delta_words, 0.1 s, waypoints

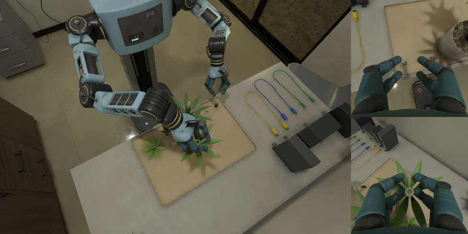R 91 578 175, 64 74 -22, -32 -1 -95, 17, tips 19 -17 131, 19 17 131, -19 18 131, -19 -17 131. L 216 770 492, 13 84 -53, -96 -3 -28, 31, tips 18 24 131, 19 -23 131, -19 -23 131, -19 23 131. Base. Camera 908, 1 91 42, 100 -1 0

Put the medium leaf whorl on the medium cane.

R left 9 up 25 away 87 tipaway 0 close 1t500499500i500500500m500498499r500501500 L right 5 down 65 away 15 tipaway 4 ccw 10 open 1i500500500m500500500r500500500 B500500500
